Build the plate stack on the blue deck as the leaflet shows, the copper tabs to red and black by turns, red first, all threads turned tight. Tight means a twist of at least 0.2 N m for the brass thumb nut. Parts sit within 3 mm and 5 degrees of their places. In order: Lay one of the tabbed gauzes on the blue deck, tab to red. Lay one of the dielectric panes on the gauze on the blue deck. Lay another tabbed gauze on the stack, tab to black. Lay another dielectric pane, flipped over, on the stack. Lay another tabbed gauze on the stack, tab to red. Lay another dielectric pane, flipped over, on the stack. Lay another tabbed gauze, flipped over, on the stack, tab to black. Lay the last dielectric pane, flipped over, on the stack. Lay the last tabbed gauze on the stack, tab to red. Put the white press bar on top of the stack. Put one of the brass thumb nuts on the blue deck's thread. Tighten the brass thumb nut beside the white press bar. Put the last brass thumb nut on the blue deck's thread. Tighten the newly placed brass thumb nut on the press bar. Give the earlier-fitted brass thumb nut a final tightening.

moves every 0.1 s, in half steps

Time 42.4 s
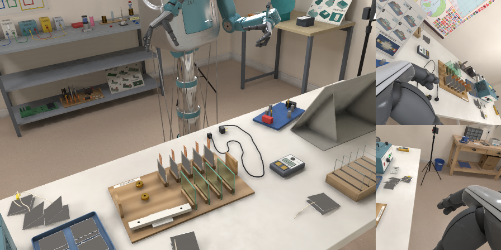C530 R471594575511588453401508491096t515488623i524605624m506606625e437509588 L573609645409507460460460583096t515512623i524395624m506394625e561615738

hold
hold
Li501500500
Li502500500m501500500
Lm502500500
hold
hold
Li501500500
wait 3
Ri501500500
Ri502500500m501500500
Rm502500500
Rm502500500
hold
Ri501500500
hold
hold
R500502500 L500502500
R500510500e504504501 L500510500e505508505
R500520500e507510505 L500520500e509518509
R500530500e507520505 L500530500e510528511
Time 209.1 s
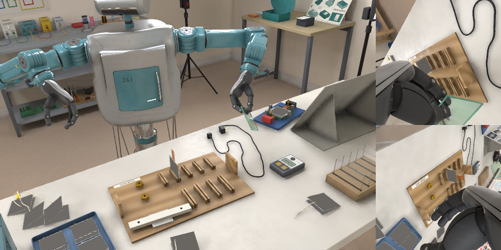C530 R391627482495569428588538530040t515520624i524575625m506575625e319608544 L549640516522553418587452492000t515460624i525448625m506447625e569605621

B510470574
B510469575
B510469574
B509470571
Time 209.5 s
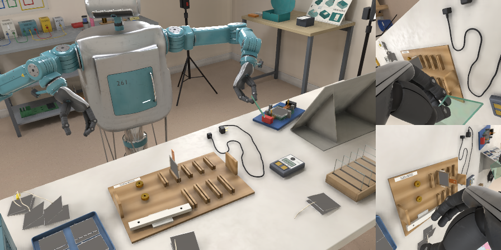C530 R409627469510569429580538547040t515520624i524575625m506575625e327608512 L556640535538553424587452510000t515460624i525448625m506447625e552605645

B509473566
B508476559
B506479551
B504483541
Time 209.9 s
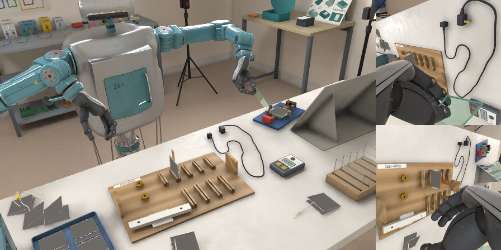C530 R428627461524569432569538562040t515520624i524575625m506575625e339608488 L559640555552553433583452527000t515460624i525448625m506447625e535605661

B503487531
B502492519
B501497508
hold
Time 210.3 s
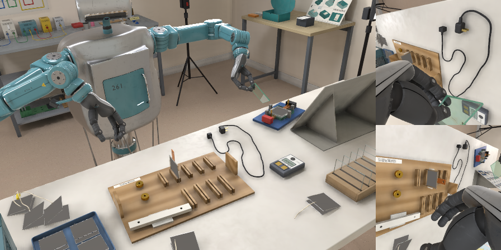C530 R436627459529569434563538568040t515520624i524575625m506575625e344608480 L559640563558553437581452534000t515460624i525448625m506447625e528605666

hold
hold
hold
L500500500500496502500
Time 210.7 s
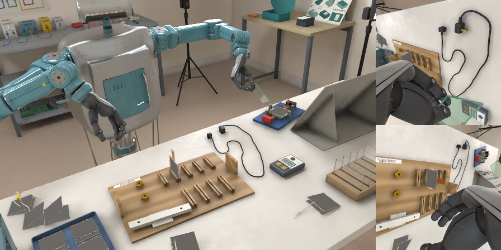C530 R436627459529569434564538567040t515520624i524575625m506575625e344608481 L559640563557553437581452534000t515460624i525448625m506447625e529605666

L502500502501492506500
L505502503502486512500
L507504503500480516500
L507504505501476520500
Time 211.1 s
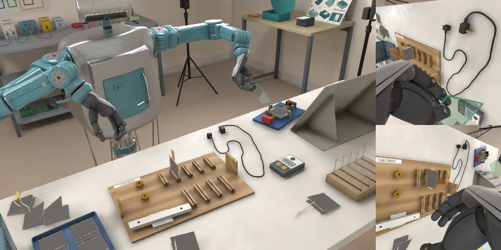C530 R436627459529569434564538567040t515520624i524575625m506575625e344608481 L560640564559557442581457540000t515460624i525448625m506447625e529605665

L507504505502472524500
L509504505502470524500
L507504505502470524500
L505504505502470524500
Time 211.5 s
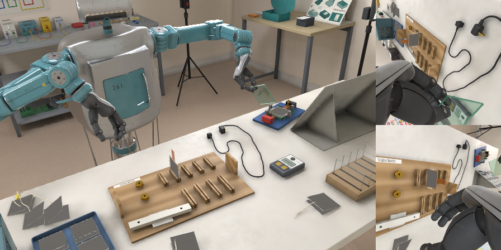C530 R436627459529569434564538567040t515520624i524575625m506575625e344608481 L562642566558569457576472558000t515460624i525448625m506447625e529605664

L507504505502470524500
L507502505500470524500
L505502505500470524500
L505504505500470524500
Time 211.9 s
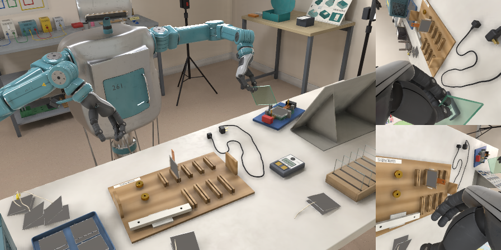C530 R436627459529569434564538567040t515520624i524575625m506575625e344608481 L563643567553580471565484574000t515460624i525448625m506447625e530605663

L505504503499470522500
L505504503499470522500t500484494
L505502503500470524500
L505502503500470524500
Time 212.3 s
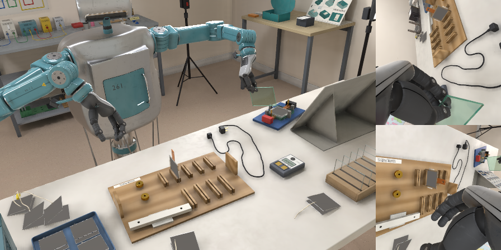C530 R436627459529569434564538567040t515520624i524575625m506575625e344608481 L564644569543588482549494587000t515460624i525448625m506447625e530605662

L505502503499470522500
L505502503499470522500
L503502504499468522500
L504502501497468523500
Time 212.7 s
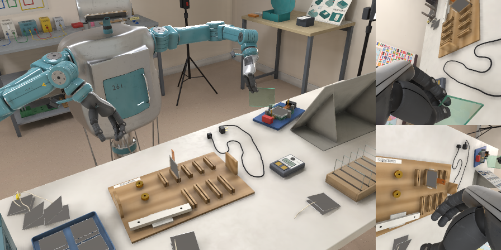C530 R436627459529569434564538567040t515520624i524575625m506575625e344608481 L564645569532594489531501595000t515460624i525448625m506447625e531606662

L504502501497470523500
L505502503497470523500
L505502503497470523500
L507502503497468523500
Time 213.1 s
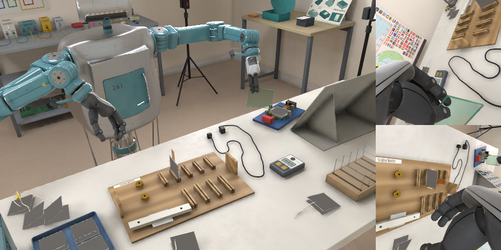C530 R436627459529569434564538567040t515520624i524575625m506575625e344608481 L564646570515599494505506600000t515460624i525448625m506447625e531606661

L506502501497468523500
L504500501497470523500
L504500501497470523500
L507502503497470523500
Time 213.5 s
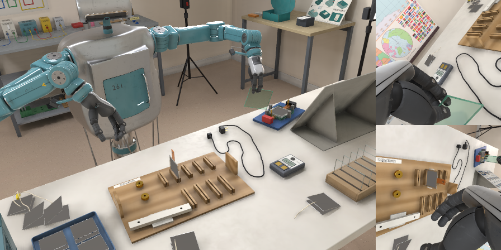C530 R436627459529569434564538567040t515520624i524575625m506575625e344608481 L565646571499600494480506598000t515460624i525448625m506447625e531606661

L507502503497468523500
L507502503497468523500
L509502503497470523500
L509502503497470523500
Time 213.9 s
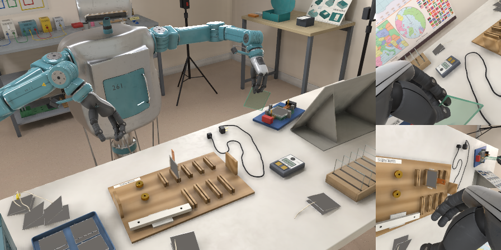C530 R436627459529569434564538567040t515520624i524575625m506575625e344608481 L566646571484598490457502590000t515460624i525448625m506447625e531606661

L509502503497468523500
L509502503497468521500
L509502503497468521500
L511502504497468523500
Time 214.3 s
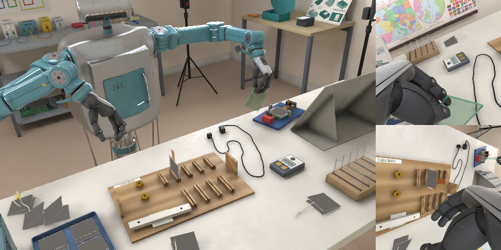C530 R436627459529569434564538567040t515520624i524575625m506575625e344608481 L567647571471594483437495578000t515460624i525448625m506447625e531606661

L511504504495468523500
L511504504495468521500
L513504506497468521500
L513502506497468521500e500492502
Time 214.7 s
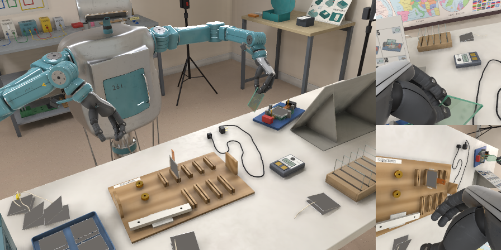C530 R436627459529569434564538567040t515520624i524575625m506575625e344608481 L569647572462589473424487563000t515460624i525448625m506447625e530606662

L513504506495470521500
L513504506495468521500
L513506506497468521500
L515504508497468521500
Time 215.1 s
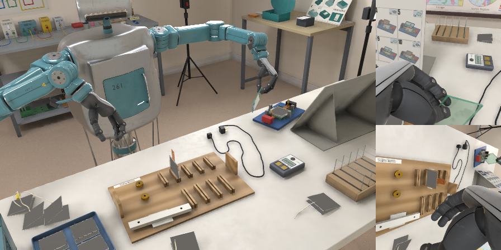C530 R436627459529569434564538567040t515520624i524575625m506575625e344608481 L572648573456580460413473542000t515460624i525448625m506447625e530606662

L516504510495468521500
L514506510495468521500
L514506510497468521500
L516506512497468519500t502484494i497507497
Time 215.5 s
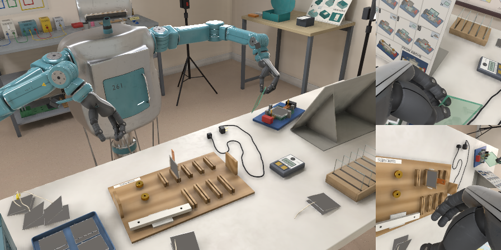C530 R436627459529569434564538567040t515520624i524575625m506575625e344608481 L575649574455572447411460521000t515460624i525448625m506447625e530606663

L518508513497468519500
L516508514495466521500
L516508514495466521500
L516508514497468519500
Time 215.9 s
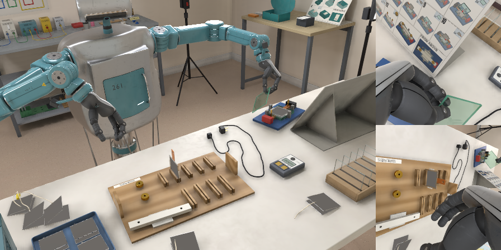C530 R436627459529569434564538567040t515520624i524575625m506575625e344608481 L579650576460563434415447501000t515460624i523447625m506448625e529606664

L517510516497468519500
L517510518495468519500
L517510518495466519500
L515510518497466521500
